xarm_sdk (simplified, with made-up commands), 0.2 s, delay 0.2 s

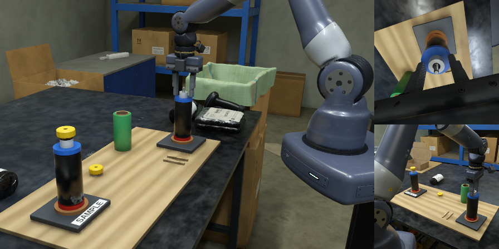R 360 -387 197, 0 1 -100, -79 62 1, 44. Base. Camera 715 761 509, -29 -90 -33, -95 30 3
arm.set_servo_cartesian([360.2, -386.6, 197.1, 179.6, 0.2, -128.1])
arm.set_gripper_position(342)
base.move(0.0, 0.0, 0.0)

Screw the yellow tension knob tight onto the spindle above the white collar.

arm.set_servo_cartesian([388.2, -371.9, 229.2, 178.3, 0.6, -125.4])
arm.set_gripper_position(465)
base.move(0.0, 0.1, 0.0)
